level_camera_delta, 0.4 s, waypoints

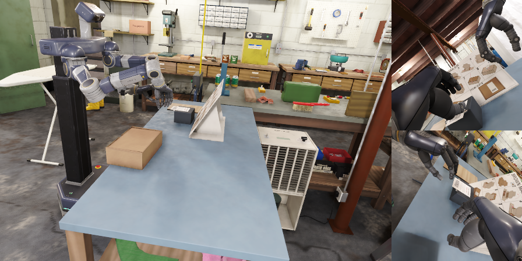R -158 411 1311, 0 100 0, 34 0 94, 34, tips 15 22 124, 21 71 125, 4 71 125, -12 72 122, -28 74 110. L -195 424 1474, 78 62 -14, -61 79 11, 26, tips 15 -26 124, 21 -67 126, 4 -67 125, -12 -68 122, -27 -70 110. Base. Camera 575, 3 38 92, 100 -7 0

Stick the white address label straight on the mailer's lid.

R501500500500500500499t500500500i500500500m500500500r500500500l500500500 L501500500500500500499t500500500i500500500m500500500r500500500l500500500 B496577494
